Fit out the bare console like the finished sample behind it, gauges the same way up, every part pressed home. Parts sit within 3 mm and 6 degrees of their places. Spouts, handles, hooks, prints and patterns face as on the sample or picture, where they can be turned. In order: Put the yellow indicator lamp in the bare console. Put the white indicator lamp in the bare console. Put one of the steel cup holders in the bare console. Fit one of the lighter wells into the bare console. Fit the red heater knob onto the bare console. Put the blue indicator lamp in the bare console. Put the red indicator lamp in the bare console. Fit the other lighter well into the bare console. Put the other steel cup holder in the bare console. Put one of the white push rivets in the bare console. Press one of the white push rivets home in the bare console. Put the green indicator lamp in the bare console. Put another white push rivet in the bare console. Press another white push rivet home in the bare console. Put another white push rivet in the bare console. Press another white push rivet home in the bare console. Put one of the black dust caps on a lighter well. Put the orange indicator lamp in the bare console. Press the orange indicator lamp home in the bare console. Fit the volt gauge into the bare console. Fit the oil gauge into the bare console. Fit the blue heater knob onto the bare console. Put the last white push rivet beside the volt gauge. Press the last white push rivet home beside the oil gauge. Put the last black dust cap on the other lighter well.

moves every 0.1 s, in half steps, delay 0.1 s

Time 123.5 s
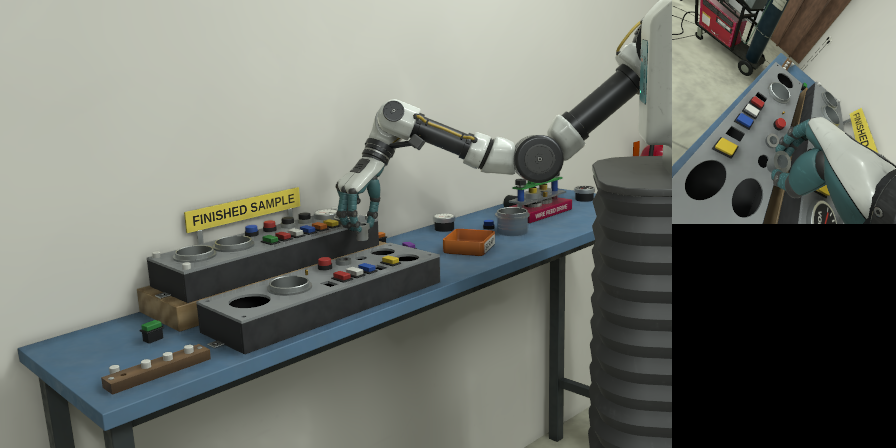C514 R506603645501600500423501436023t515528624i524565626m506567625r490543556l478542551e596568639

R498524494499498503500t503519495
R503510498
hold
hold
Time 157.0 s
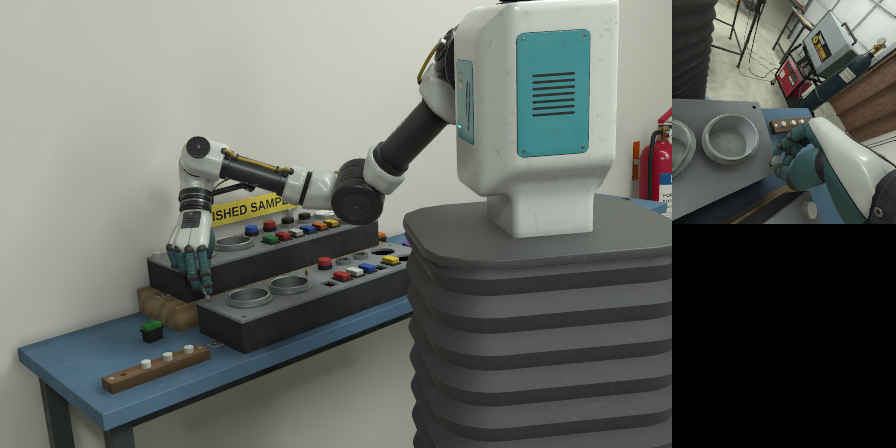C514 R432611589504600496493496400002t514537624i525558627m506550623r490543556l478542551e505572598

R501512497498500497500
R503514498
R503512498
hold
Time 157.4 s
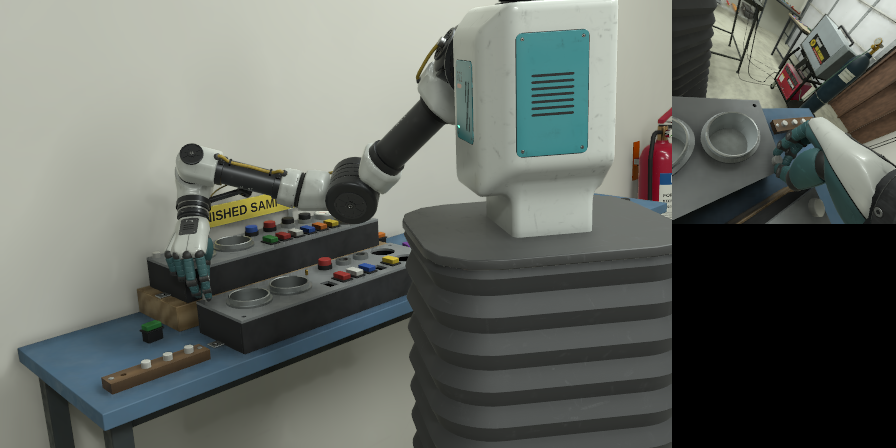C514 R432614589506600495493495400002t514537624i525558627m506550623r490543556l478542551e504572597

R502500499
hold
hold
Rt506511496i496487495
Rt502504499i499496499
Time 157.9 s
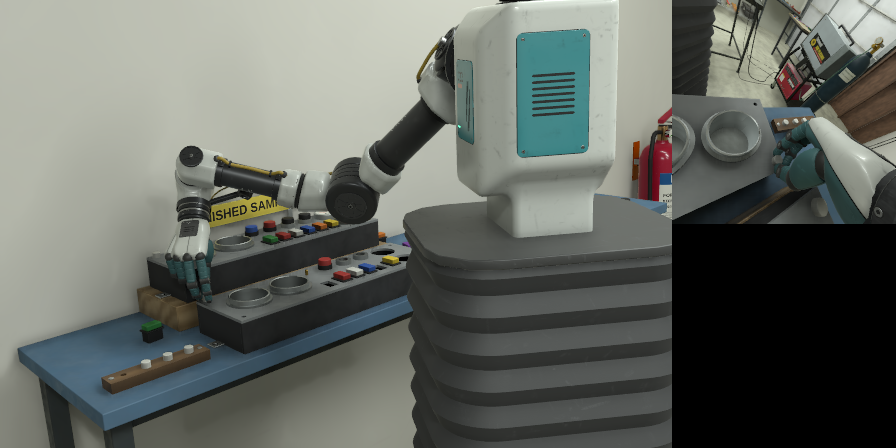C514 R432615589506600495493495400002t514537624i525559627m506550623r490543556l478542551e504572597

Rt500499500i500501500m500501500
Rt500497500i500503500m500504500
Rt500495500i500505499m500506500
Rt501490500i500508498m500512501r500498504l501498502
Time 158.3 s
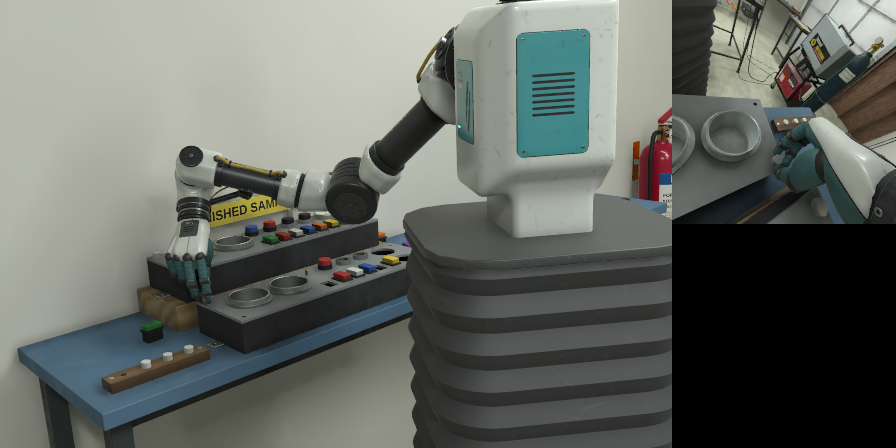C514 R432615589506600495493495400008t514534624i525562627m506553623r490543556l478542551e504572597

Rt501489501i499506499m500511502r500499504l501498505
Rt501490501i499502500m501509502r500498507l500499504
R503494498t500498500l500499503
R503486498503500505500t500503500i499498500r500500504l500500502
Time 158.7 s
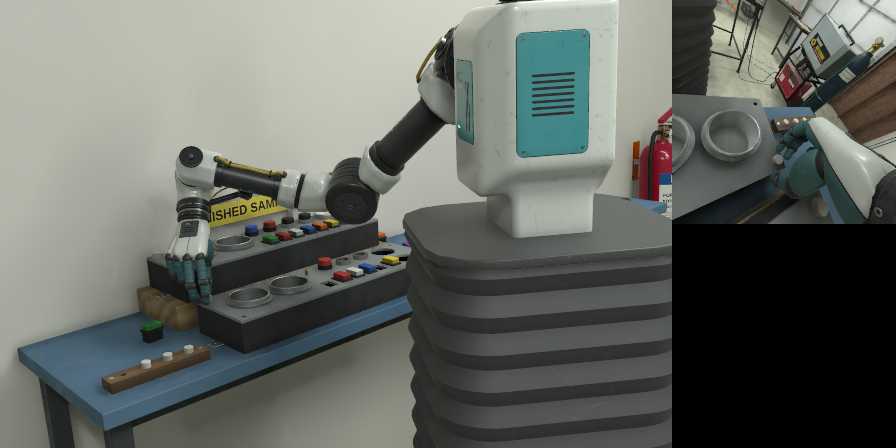C514 R432615589506600495493495400026t515524624i525567626m506564625r490540562l478540556e504572597

R503480498507500507500r500500502
R504480495507500507500r500500502l501500502
R504482495506500506500r500500502
R503484491r500500502l501500502
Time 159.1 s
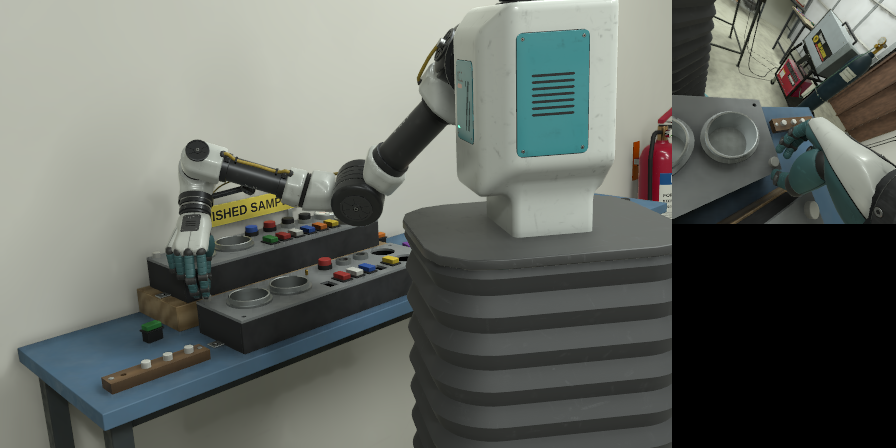C514 R432611588500600499493499400023t515528624i524566626m507565625r490540565l479539558e507573598

R501488483
R501494476l500500501
R501502473
R502510482
